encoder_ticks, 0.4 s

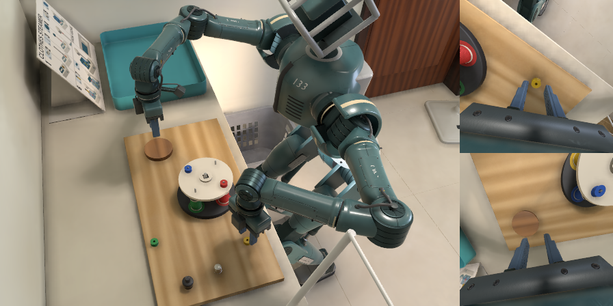R joints 108 10 -95 66 -73 95 -125, 528 -27 154, 1 0 -100, -2 100 0, 31. L joints 121 77 -119 121 -83 88 -117, 366 339 56, 0 0 -100, -35 94 0, 32. Torso joints 261. Base. Camera 602 914 1045, -21 -64 -74, -95 31 0
3275,2164,964,2804,1213,3128,628,31,3427,2922,695,3426,1098,3045,713,32,261,0,0,2048

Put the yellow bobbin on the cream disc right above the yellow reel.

3275,2164,964,2803,1213,3128,628,31,3410,2920,689,3428,1084,3028,717,32,261,0,0,2048
